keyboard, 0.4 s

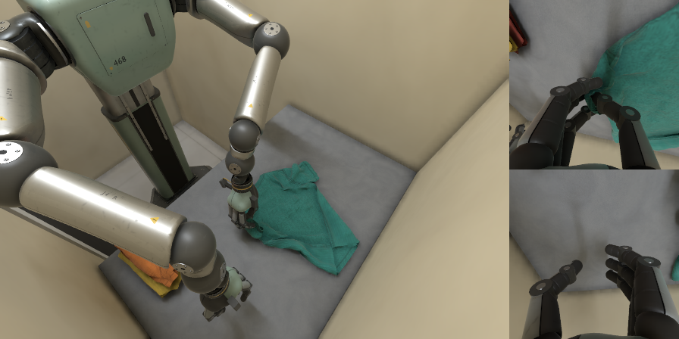R -74 675 78, 9 99 -9, 68 0 74, 35, tips 0 -27 145, 23 25 147, 0 25 146, -23 25 147. L -39 722 302, 3 95 -31, 72 20 67, 0, tips 0 2 143, 23 3 143, 0 -14 149, -23 7 143. Base. Camera 785, -1 82 57, 100 2 0

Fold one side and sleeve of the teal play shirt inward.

L> d14 r10 w15 i3 l1
